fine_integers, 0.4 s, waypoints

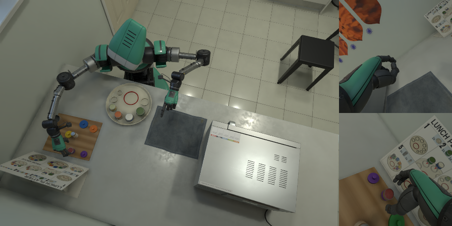R 739 -447 95, -1 1 -100, 99 13 0, 65, tips 15 6 124, 24 87 125, 6 86 125, -10 40 66, -22 39 59. L 590 212 236, 43 -17 -88, -82 33 -47, 0, tips 33 -78 95, 29 -110 121, 5 -40 64, -10 -38 59, -22 -38 54. Base. Camera 1110 189 1522, -36 3 -93, 9 100 0
73945,-44731,9481,-20610,-23516,-102,6514,1516,634,12410,2418,8654,12520,594,8643,12512,-958,4032,6566,-2157,3935,5924,58972,21243,23624,-15801,23285,-5767,0,3294,-7823,9481,2890,-10996,12129,528,-3974,6355,-969,-3764,5862,-2228,-3761,5425,0,0,0

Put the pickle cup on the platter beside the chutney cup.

74405,-45195,9554,-20946,-23431,-109,6530,1527,613,12408,2416,8673,12520,592,8661,12514,-962,4032,6579,-2104,3948,5836,58904,21249,23671,-15792,23287,-5776,0,3303,-7839,9544,2903,-11043,12103,526,-3976,6347,-970,-3768,5856,-2219,-3763,5416,-5,-13,-1
